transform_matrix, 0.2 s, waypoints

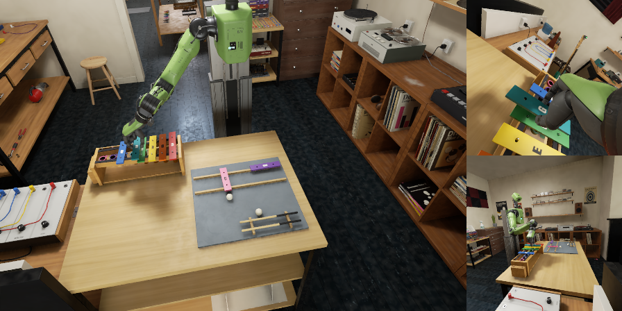R 489 -529 182, -1 0 -100, -3 -100 0, 15, tips 16 26 124, 16 67 125, 7 45 63, -10 43 56. Base. Camera 1508 -259 981, -73 12 -68, 19 98 -3
matrix: 0.999 -0.031 -0.010 0.489 -0.031 -1.000 0.000 -0.529 -0.010 0.000 -1.000 0.182; gripper: 0.015; thumb: 0.016 0.026 0.124; index: 0.016 0.067 0.125; middle: 0.007 0.045 0.063; ring: -0.010 0.043 0.056
base: 0.000 0.000 0.000

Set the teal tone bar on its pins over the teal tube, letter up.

matrix: 0.999 -0.032 -0.011 0.489 -0.032 -0.999 -0.003 -0.529 -0.011 0.003 -1.000 0.182; gripper: 0.000; thumb: 0.018 0.046 0.118; index: 0.018 0.047 0.119
base: 0.000 0.000 -0.050
